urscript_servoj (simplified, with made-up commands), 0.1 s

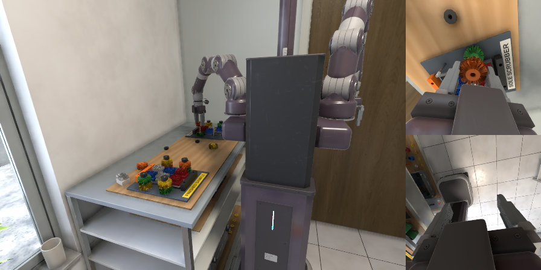R joints 20 11 19 131 0 19 -20, 307 -276 191, 0 0 -100, 0 -100 0, 94. L joints 45 49 27 56 1 49 105, 422 544 114, 0 -1 -100, 50 87 -1, 53. Torso joints 780. Base. Camera -877 -32 494, 87 38 -31, 38 -92 -5
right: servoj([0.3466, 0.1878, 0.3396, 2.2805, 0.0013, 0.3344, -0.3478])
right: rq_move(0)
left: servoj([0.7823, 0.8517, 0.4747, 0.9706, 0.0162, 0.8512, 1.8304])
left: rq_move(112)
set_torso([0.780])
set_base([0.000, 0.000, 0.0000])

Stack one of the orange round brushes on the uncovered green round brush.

left: servoj([0.7801, 0.8581, 0.4783, 0.9687, 0.0071, 0.8389, 1.8385])
left: rq_move(128)
set_base([0.000, 0.000, 0.0002])
